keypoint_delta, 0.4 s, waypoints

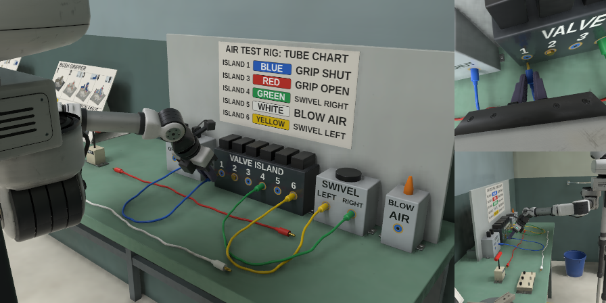R -51 464 1142, 39 79 47, 77 1 -64, 13. Base. Camera 521, 0 33 95, 100 1 0

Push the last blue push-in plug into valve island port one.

R509498505508501493488501510 B500500500
